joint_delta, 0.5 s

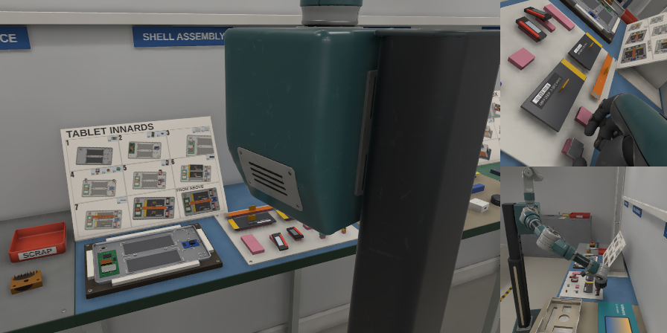R joints 63 67 -96 59 140 -62 -107, 471 -437 22, 0 0 -100, 24 97 0, 16, tips 17 25 107, 17 68 108, 6 43 74, -10 41 66, -21 39 60. Torso joints 760. Base. Camera -290 382 530, 74 -57 -35, -61 -79 0

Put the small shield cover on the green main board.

R479479507466513493477501t500499500i500500499m500500500r500500500l501500500 B500500500
